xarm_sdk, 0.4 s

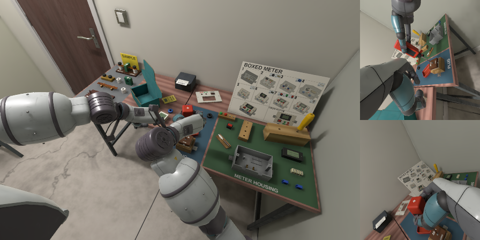R 554 90 239, 81 24 -53, 28 -96 0, 36, tips 22 30 153, 30 86 155, 6 86 154. L 541 256 152, 41 6 -91, -40 91 -12, 8, tips 24 -38 133, 26 -78 135, 9 -54 93. Camera 103 18 726, 64 15 -75, 22 -97 0
right.set_servo_cartesian([554.1, 89.8, 238.7, -179.6, -58.3, 16.2])
right.set_gripper_position(257)
right.move_thumb(21.6, 29.7, 153.0)
right.move_index(29.9, 85.9, 154.6)
right.move_middle(6.5, 86.2, 154.2)
left.set_servo_cartesian([540.8, 256.4, 151.8, -172.6, 23.7, -153.2])
left.set_gripper_position(55)
left.move_thumb(24.0, -38.3, 133.4)
left.move_index(26.4, -78.4, 135.0)
left.move_middle(8.9, -54.5, 93.0)

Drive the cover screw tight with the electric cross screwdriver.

right.set_servo_cartesian([554.9, 89.7, 235.6, -179.7, -58.0, 16.1])
right.set_gripper_position(148)
right.move_thumb(22.5, 57.6, 145.1)
right.move_index(29.6, 67.1, 149.5)
right.move_middle(6.6, 76.2, 151.1)
left.set_servo_cartesian([541.1, 256.4, 151.2, -172.6, 23.6, -153.3])
left.set_gripper_position(53)
left.move_thumb(24.1, -37.7, 133.5)
left.move_index(26.4, -78.0, 134.9)
left.move_middle(8.9, -54.5, 93.1)
